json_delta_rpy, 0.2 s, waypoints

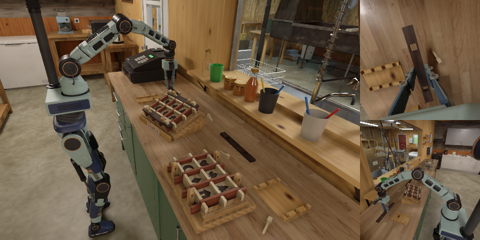R 642 98 85, 1 0 -100, 100 -1 1, 28. Base. Camera 84 -1315 650, 36 79 -49, 91 -41 2

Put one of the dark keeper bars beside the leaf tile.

{"arm": {"position": {"x": -3.5, "y": -7.8, "z": 51.0}, "rotation": {"roll": -0.2, "pitch": 0.5, "yaw": 0.0}, "grip": 0.13}, "base": {"forward": 0.0, "left": -0.3, "turn_left": 0.0}}
